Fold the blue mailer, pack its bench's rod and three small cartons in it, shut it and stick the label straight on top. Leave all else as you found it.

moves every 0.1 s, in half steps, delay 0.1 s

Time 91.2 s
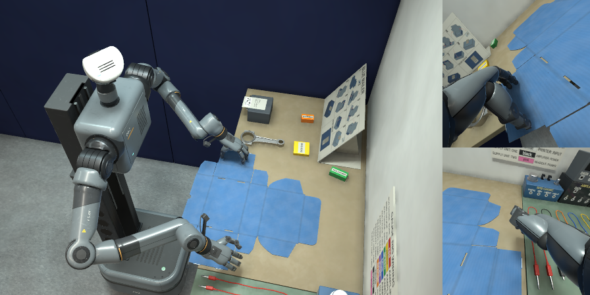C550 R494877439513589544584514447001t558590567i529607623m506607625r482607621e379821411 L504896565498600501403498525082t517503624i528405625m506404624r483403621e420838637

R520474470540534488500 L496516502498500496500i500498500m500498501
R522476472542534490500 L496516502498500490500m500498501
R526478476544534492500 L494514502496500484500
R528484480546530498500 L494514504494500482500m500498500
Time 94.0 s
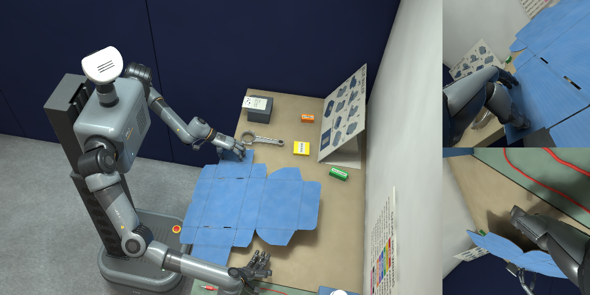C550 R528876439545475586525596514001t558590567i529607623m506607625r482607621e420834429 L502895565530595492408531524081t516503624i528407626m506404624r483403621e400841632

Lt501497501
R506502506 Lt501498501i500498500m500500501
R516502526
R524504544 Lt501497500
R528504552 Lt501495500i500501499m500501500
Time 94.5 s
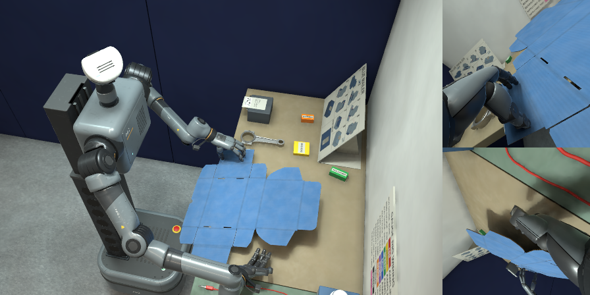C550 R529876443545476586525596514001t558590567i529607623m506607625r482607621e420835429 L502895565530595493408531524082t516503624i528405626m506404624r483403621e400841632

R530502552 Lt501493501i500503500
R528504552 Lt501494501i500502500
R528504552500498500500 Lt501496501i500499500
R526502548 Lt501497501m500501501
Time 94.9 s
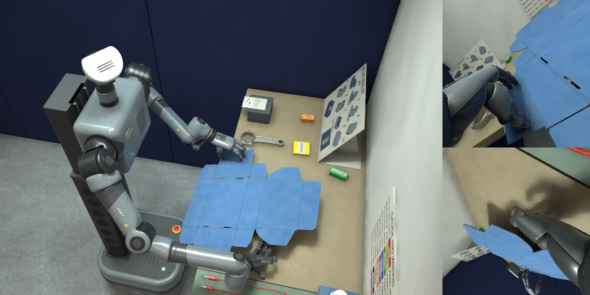C550 R535876454544475586525596514001t558590567i529607623m506607625r482607621e422837433 L502895565530595492408531524081t516503624i528407625m506404624r483403621e400841632

R522496540e510498506
R514486522 Lt501498501i500499500m500500501
R508480506 L504518504500498500500t501498500i500499500
L504512502502498510500
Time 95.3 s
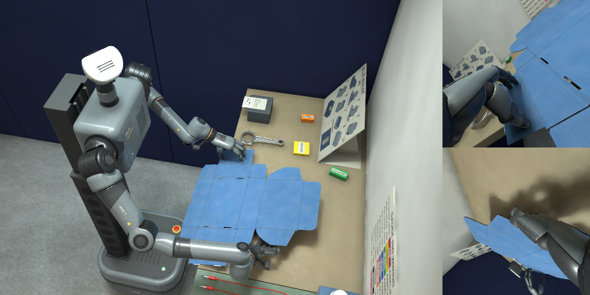C550 R538874461544475586526596515001t558590567i529607623m506607625r482607621e424837435 L502895565530595492408531524082t516503624i528405625m506404625r483403621e400841632

R502498500 L504500502504498520500t501496500i500501500m500501500
Ri500499500 L504484502506498524500
Ri500497501 L498464496506502524500t500502500i500499500m500500499
Ri499495502 L484454482506508520500m500499500
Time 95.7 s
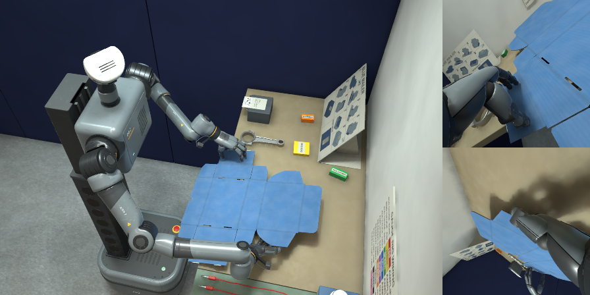C550 R538873461544475586525596514000t558590567i529606623m506607625r482607621e424837434 L503893565515599496404516524078t517499624i528406625m506404625r483403621e408839636

Ri499495502 L470458468504514514500
Ri499495502 L460478458502520504500
Ri500499500 L454500450498524498500
Ri500504498 L452510448496526494500
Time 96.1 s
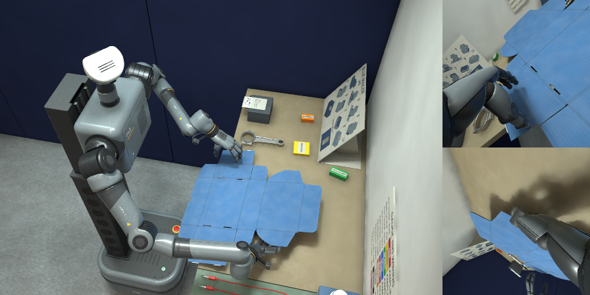C550 R538873460544475586525596515000t558590567i528600625m506607625r482607621e424837434 L496886558508600497407508535083t516503624i528404625m506403625r483403621e415835639

R500500500i501508497 L450512448496526492500e488502498
Ri501505498 L450512448496526492500e488502498
Ri500497501 L456512454496522492500e490504496
L476508474498514496500e494504498
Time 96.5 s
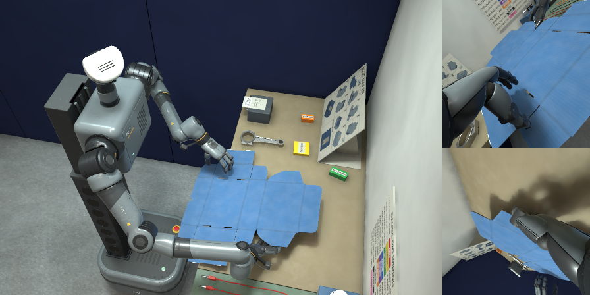C550 R538873461544475586525596515001t558590567i529606623m506607625r482607621e424836434 L485889546512599493416514552083t517503624i528404625m506403625r483403621e412836639

Le498502500
Ri499495502 L500500500
Ri499495502
Ri499495502
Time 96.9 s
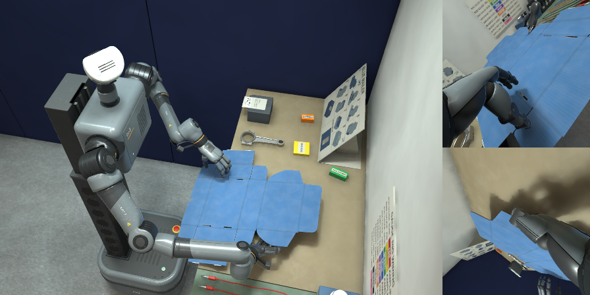C550 R538873461544475586525596515000t558590567i528600625m506607625r482607621e424837434 L483889544513599492418515555083t517503624i528404625m506403625r483403621e411837638

Ri500503499
R498498500i501512496
R496498500
R496498500i501512495
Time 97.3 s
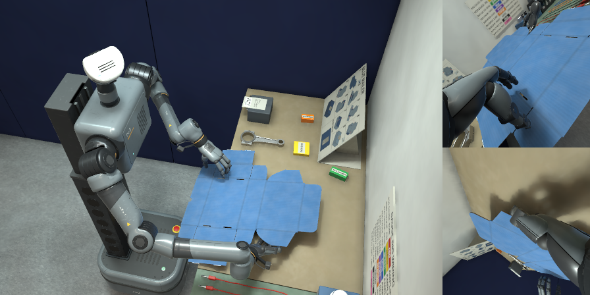C550 R538873461544475586525596515000t558590567i529605624m506607625r482607621e424837434 L483889544513599491418515555083t517503624i528404625m506403625r483403621e411837638

Ri501508496
Ri500504498
Ri500499500
Ri499495502 Lt502499500i500498499
Ri499491503 Lt527483501i501492498m500493500r500498500
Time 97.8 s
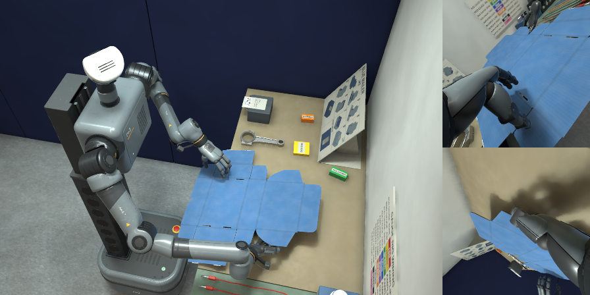C550 R538873460544475586525596515003t558590567i529610622m506607625r482607621e423837434 L483889544513599491418515555083t517503624i528404625m506403625r483403621e411837638

Ri499494502 Lt552457491i503471487m500479499r499487498
Ri500499500 Lt556431472i504462479m500462490r498476493
Ri501505498 Lt528418455i504464475m500455480r496460480
Lt492430457m500466479r497471484
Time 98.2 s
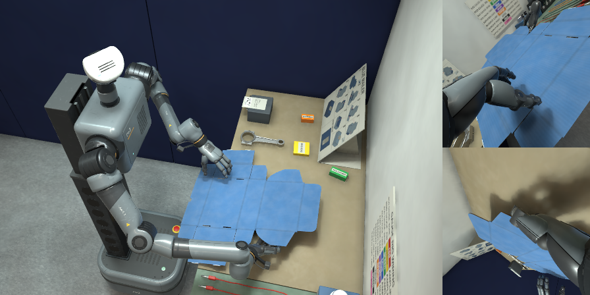C550 R538873461544475586525596515000t558590567i528599626m506607625r482607621e423837434 L483889544513599492418515555070t566467617i531379615m506383623r482391619e411837638

Li501490490m500483488r498483488
Ri501505498 Lt482482490m500493494r499492492
Ri501505498 Lm500497497r499493494
L496504486t497498499r499495495
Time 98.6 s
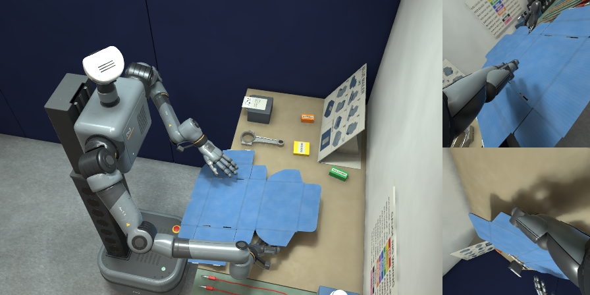C550 R538873461544475586525596515000t558590567i528600625m506607625r482607621e423837434 L483889544513599491418515555029t561399575i533357597m506349604r479361602e411837638

Ri501505498 L488514450m500499498
Ri501505498 L480522420m500499499
L477522408
Ri501505498 L478524416r500501500e506548434
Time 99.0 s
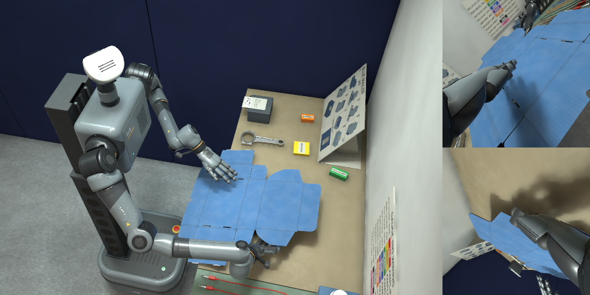C550 R538873461544475586525596514000t558590567i529601625m506607625r482607621e423837434 L481892535513599492418515555028t558397574i533357596m506347601r478358601e412844630

Ri501505498 L484532436r500497496e504534448
L492538460e500520464
Ri501505498 L498538482498500500500e498510480
Ri501505498 L500538496
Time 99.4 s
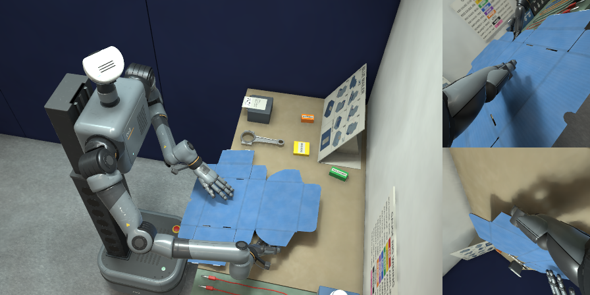C550 R538873460544475586525596515000t558590567i529602625m506607625r482607621e423837434 L478899520513599492418515555028t558397574i533357596m506347601r479360602e412852619

L500538500
Ri501505498 L502536500m500499499
Ri501505498 L502534502r500498497
Ri501505498 L500534504r500502502
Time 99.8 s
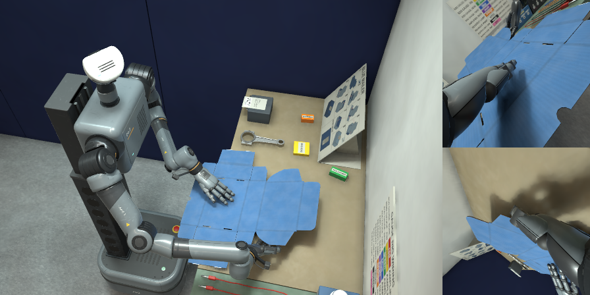C550 R538873460544475586525596515000t558590567i529604624m506607625r482608621e423837434 L478906519514599491418517555029t558397574i533357596m506345599r478357598e411853617

Ri501505498r500497501 L500536504i500500499r500500498
Ri501505498r501494502 L502534504r500503502
Ri500503499r501491503 L500528504i500501501m500503503r500503502
R502498500500500502500i500501500r501489503 Lr500501500
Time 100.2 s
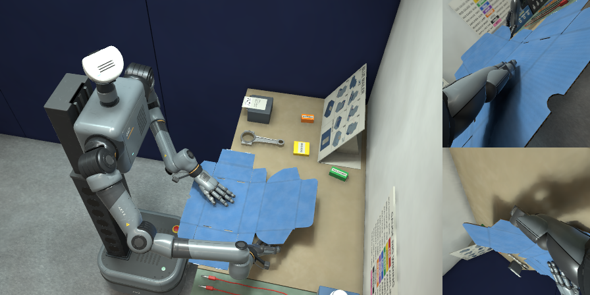C550 R537873461544475586526596514001t558590567i529606623m506607625r482610620e423837434 L478910519517598489419520555031t558397574i534355593m506343597r478354595e409853616

Rr501488503 Lm500504505r500504502
Ri500499500r501489502 Li500503504m500506506
Ri500499500r501493501 Lr500503501
R502500500r500498500 Li499505506m500509510r500502500
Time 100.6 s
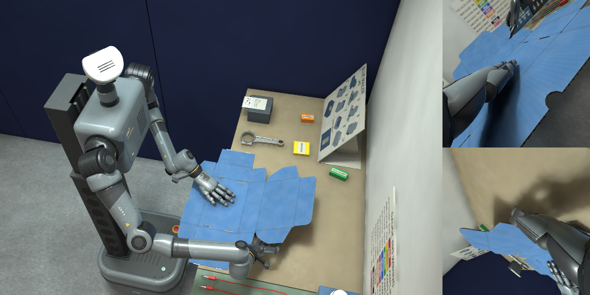C550 R537873461544476586525596514001t558590567i529607623m506607625r482603622e423837434 L478911519518598489419521555032t558397574i534354592m506342595r478353593e408853615

Ri500498501r500503500 Lm500510511r500503502
R498500500500498498500i500497501r499506499 Li499506507m500512513
R486496506496494484500i500498501r499507498 Li499506507m500512513r500503504
R474494512494490472500i500501500r499507498 Li499506507m500513514r500503504
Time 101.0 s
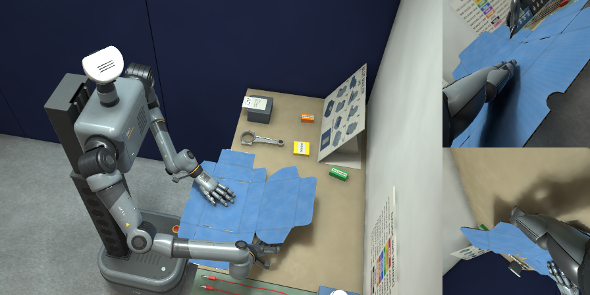C550 R537873461543475587526596514000t558590567i529605624m506607625r482607621e423837434 L479910519517598488419521555031t558397574i534355593m506343595r478354592e409853616

R466492514492488468500i500501500r500503499 Li499506507m500511513r500503505
R466490514492488466500i500503499r500497501 Li499506507m500511513
R466488514492486466500m500498500r501494502 Li499507508m500511513r500503505
R466486514492486466500i500503499m500497501r501494502 Li499507508m500512514
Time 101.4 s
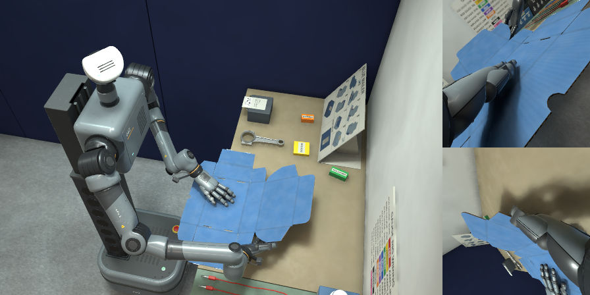C550 R530871463530472591547588512001t558590567i529606624m506608624r481612619e417841434 L479910519518598488419521555030t558397574i534356594m506344597r478355594e409853616

R464484512490486468500t498500500i500501500m500495501r501491502 Li499507508m500511512r500503505
R462484514488486468500t497499500i500499500m500495501r501490503 Li499507508m500512513r501504505
R462484514488486468500t498499500r501490503 Li499507508m500513513
R462486514488484468500t499498500m500499500r501491502 Li499507508m500513514r501504505
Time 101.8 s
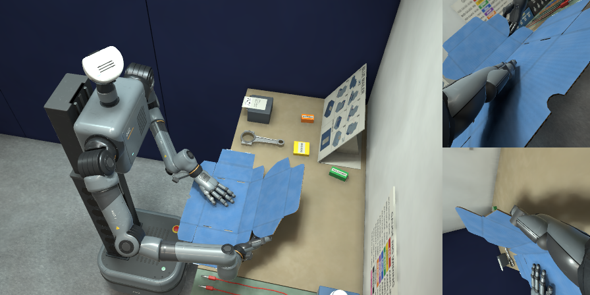C550 R522867466514474595566574511000t557589567i529607623m506605625r482607621e411844434 L479910519518598488419522555029t558397574i533357596m506345599r478355596e408853616

R462490514486484468500t499498499i500497501m500503499r501494501 Lm500514514r501504505
R462494514486484470500t498499499r500498500
R460500512488484470500 Lm500514514
R460504512490484468500 Li499506506m500514514
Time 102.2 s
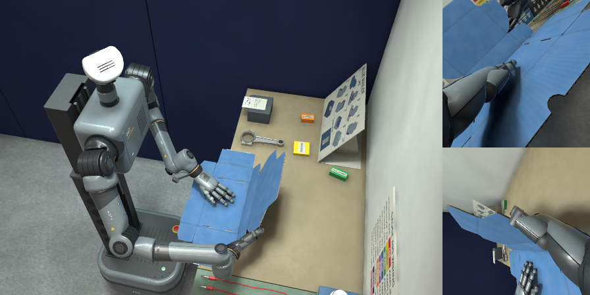C550 R513865468498482598581557512002t556587566i529605624m506606625r482602622e406846435 L479910519519597488419522555029t558397574i533357597m506346600r478356597e408853616

R462506514490484468500
R462510514488484470500 Lm500515514
R464512512488484470500
R466514512488484470500
